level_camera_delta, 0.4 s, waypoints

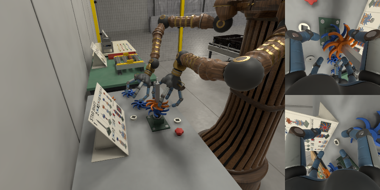R -90 544 997, -55 68 -48, 83 51 -22, 96, tips 0 -63 179, 52 0 178, 0 53 179, -62 0 179. L 107 506 847, -39 92 -7, -40 -24 -88, 124, tips 0 79 179, 65 0 173, 0 -65 173, -68 -1 178. Base. Camera 669, -3 48 88, 100 6 0

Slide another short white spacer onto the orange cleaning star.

R522526433500500500499t500500500i500500500m500500500r500500500 L544477489499500500511t500503499i508500504m500492504r501501501 B500500500
